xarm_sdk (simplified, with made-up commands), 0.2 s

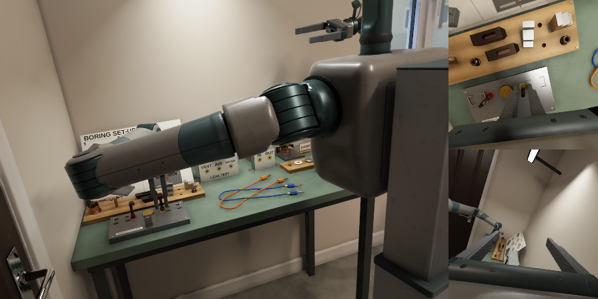R 550 -245 562, 34 94 -7, 91 -30 28, 128. L 557 423 46, 0 0 -100, -29 -96 0, 23. Base. Camera -408 618 546, 85 -41 -32, -46 -88 -10
right.set_servo_cartesian([549.5, -245.3, 561.9, 104.3, -73.3, 146.6])
right.set_gripper_position(850)
left.set_servo_cartesian([557.5, 422.8, 46.3, -179.8, 0.1, -16.8])
left.set_gripper_position(152)
base.move(0.0, 0.0, 0.0)

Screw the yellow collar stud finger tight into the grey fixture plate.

right.set_servo_cartesian([549.4, -245.3, 562.0, 104.2, -73.2, 146.7])
left.set_servo_cartesian([557.7, 422.3, 41.3, -179.8, 0.1, -17.6])
base.move(0.1, 0.0, 0.0)
